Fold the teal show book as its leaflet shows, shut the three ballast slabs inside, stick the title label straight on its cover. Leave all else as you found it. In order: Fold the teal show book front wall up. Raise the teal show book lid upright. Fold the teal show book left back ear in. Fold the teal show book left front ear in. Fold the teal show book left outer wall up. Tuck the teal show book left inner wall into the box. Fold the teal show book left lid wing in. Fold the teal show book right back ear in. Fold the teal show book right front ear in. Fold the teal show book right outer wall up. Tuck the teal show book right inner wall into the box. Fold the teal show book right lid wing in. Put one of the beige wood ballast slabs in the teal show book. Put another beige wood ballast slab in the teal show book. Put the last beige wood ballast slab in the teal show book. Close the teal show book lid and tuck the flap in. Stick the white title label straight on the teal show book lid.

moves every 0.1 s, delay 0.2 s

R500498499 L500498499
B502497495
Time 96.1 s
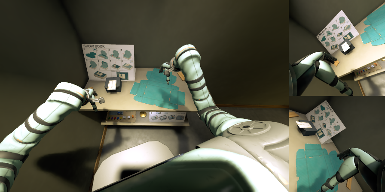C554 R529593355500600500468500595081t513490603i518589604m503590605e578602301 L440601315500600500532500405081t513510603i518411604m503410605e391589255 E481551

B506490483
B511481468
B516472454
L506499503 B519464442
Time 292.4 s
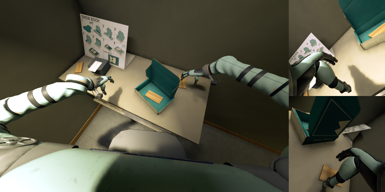C561 R569625347499600501410498544073t513496605i517582605m503582606e618562274 L445617329503600508465509407073t513504604i518418605m503418606e372570265 E506556

R499503517500484498500
R500501510500490499500
R500499502500497499500
hold
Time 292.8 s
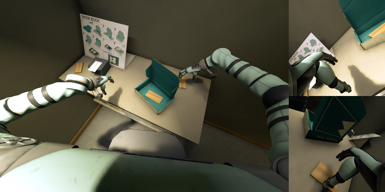C562 R569627355499600500402499519073t513496605i517582605m503582606e607567284 L445617329503600508465509407073t513504604i518418605m503418606e372570264 E506556

hold
hold
hold
R500515500
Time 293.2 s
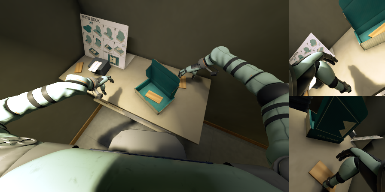C561 R569628356500600500401500516073t513496605i517582605m503582606e606567286 L445617329503600508465509407073t513504604i518418605m503418606e372570264 E506556

R500531501
R499532501
R500527500
R500520499
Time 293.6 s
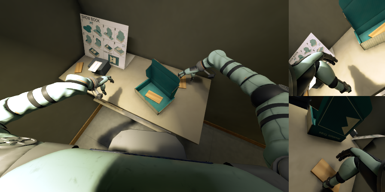C561 R569635357500600500401500517073t513496605i517582605m503582606e602571287 L445617329503600508465509407073t513504604i518418605m503418606e372570265 E506556

R500512499
R500505499
hold
hold
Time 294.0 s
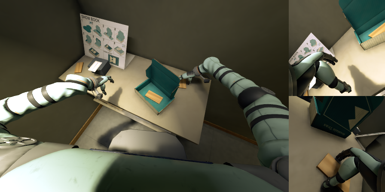C562 R569645357500600500401500516073t513496605i517582605m503582606e597576288 L445617329503600508465509407073t513504604i518418605m503418606e372570264 E506556

Rt500502500i500498500m500498500
Rt500504500i500496500m500496500
Ri500496500m500495500
R500499498t499503500i500496500m500495500
Rt499503500i500496500m500495500
Rt500503500i500496500m500495500
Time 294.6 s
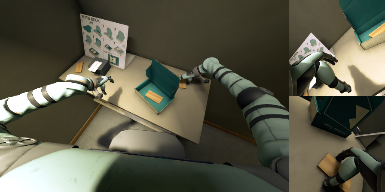C562 R569645357500600500401500517066t513500605i517578605m503579605e597576288 L445617329503600508465509407073t513504604i518418605m503418606e372570264 E506556

Rt500503500i501496500m500495500
Rt500503500i501496500m500495500
Rt500503500i500496500m500495500
Rt500503500i500495500m500495500
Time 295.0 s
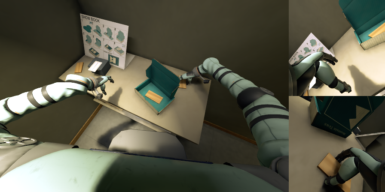C561 R569645357500600500401500517058t513503605i518573605m503574605e597576288 L445617329503600508465509407073t513504604i518418605m503418606e372570264 E506556

Rt500503500i500495500m500495500
Rt500498500i500501500m500495500
Rt500500499i500499500m501500500
Rt500507500i500496500m500499500
Rt501515499i500491499m500497499
Rt501518499i500489499m500495499
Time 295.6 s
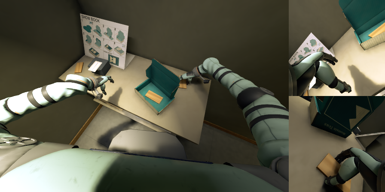C561 R569645357500600500401500517054t513503605i518570606m503569605e597576288 L445617329503600508465509407073t513504604i518418605m503418606e372570264 E506556

hold
Rt501518498i499488498m500493499
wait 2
R500489499i500488499e504493502
R500479499e509487501
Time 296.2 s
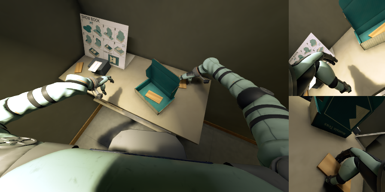C562 R569645357500600500401500517050t513506604i518569605m503569605e597576288 L445617329503600508465509407073t513504604i518418605m503418606e372570264 E506556

R500469499e513484499
R500461499e514481499
R501459499
R500461499
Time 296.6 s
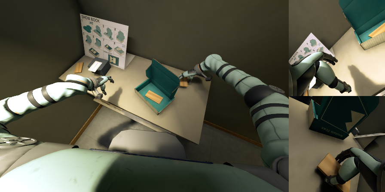C562 R568637357500600500401500517050t513506604i518569605m503569605e601571287 L445617329503600508465509407073t513504604i518418605m503418606e372570264 E506556

R500476499
R500491499
hold
hold
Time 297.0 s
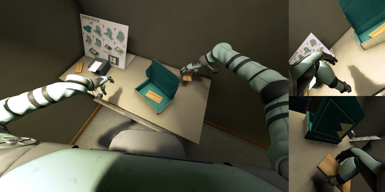C561 R569623357501600500401500517050t513506604i518569605m503569605e606564286 L445617329503600508465509407073t513504604i518418605m503418606e372570265 E506556

B500501499
B500506493
B500515481
B500526467
